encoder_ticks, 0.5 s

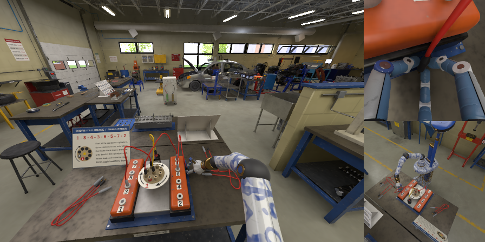R joints 0 58 17 81 55 35 -11, 645 284 29, 19 71 -68, 91 -38 -14, 15, tips 0 -17 145, 11 8 144, -13 10 145. Torso joints 557. Base. Camera 29 173 751, 86 22 -46, 25 -97 0
2046,2706,2246,2969,2677,2448,1920,15,0,-17,145,11,8,144,-13,10,145,557,0,0,2048

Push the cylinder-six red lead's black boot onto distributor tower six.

2046,2706,2246,2970,2678,2447,1920,42,0,-31,147,26,14,146,-24,14,146,557,0,0,2048
